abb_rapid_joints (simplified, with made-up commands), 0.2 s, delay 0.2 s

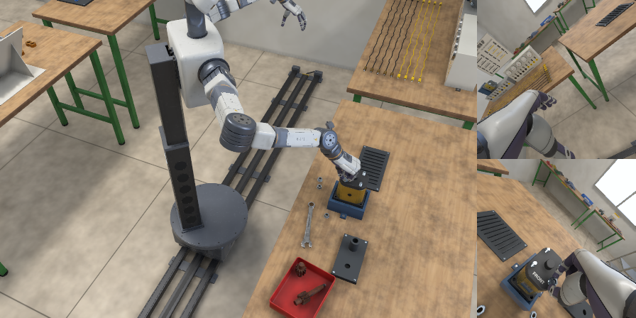R joints 36 105 -57 106 66 -40 52, 433 -597 185, 0 1 -100, 87 -50 -1, 4, tips 15 34 124, 15 60 126, 7 45 63, -10 42 56, -22 42 51. L joints 60 53 -41 65 87 -75 -40, 646 425 217, 0 0 -100, -76 65 0, 96, tips 15 10 123, 21 -103 125, 4 -104 126, -13 -104 122, -29 -103 103. Torso joints 815. Base. Camera -217 -1457 1372, 19 66 -73, 95 -30 -3
T_ROB_R: MoveAbsJ [36.0,104.8,-56.9,105.7,66.4,-39.9,51.9], v10, fine, tool0;
T_ROB_R: g_MoveTo 4.0;
T_ROB_R: Set_thumb [15.3,33.9,123.7];
T_ROB_R: Set_index [15.4,60.5,125.7];
T_ROB_R: Set_middle [6.8,45.2,62.6];
T_ROB_R: Set_ring [-10.3,42.4,55.8];
T_ROB_R: Set_little [-21.9,41.6,51.0];
T_ROB_L: MoveAbsJ [60.3,53.5,-40.5,65.2,86.8,-75.0,-40.2], v10, fine, tool0;
T_ROB_L: g_MoveTo 96.0;
T_ROB_L: Set_thumb [14.9,9.8,123.4];
T_ROB_L: Set_index [20.8,-103.3,124.9];
T_ROB_L: Set_middle [3.9,-104.4,125.7];
T_ROB_L: Set_ring [-12.6,-103.7,122.1];
T_ROB_L: Set_little [-28.5,-102.6,103.3];
Set_torso [815.2];
Set_base [0.0,0.0,0.0];

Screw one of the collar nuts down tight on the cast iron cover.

T_ROB_R: MoveAbsJ [38.7,91.2,-49.2,105.9,51.0,-82.8,97.3], v300, fine, tool0;
T_ROB_R: g_MoveTo 0.0;
T_ROB_R: Set_thumb [17.2,47.1,119.4];
T_ROB_R: Set_index [18.6,45.0,120.2];
T_ROB_R: Set_middle [6.8,45.2,62.5];
T_ROB_R: Set_ring [-10.4,42.9,55.2];
T_ROB_R: Set_little [-21.3,41.2,51.3];
T_ROB_L: MoveAbsJ [60.3,53.5,-40.5,65.4,86.8,-75.0,-40.1], v10, fine, tool0;
T_ROB_L: Set_thumb [14.9,9.9,123.4];
T_ROB_L: Set_index [20.7,-103.3,124.9];
T_ROB_L: Set_middle [3.9,-104.5,125.6];
T_ROB_L: Set_ring [-12.5,-103.8,122.1];
T_ROB_L: Set_little [-28.4,-102.7,103.3];
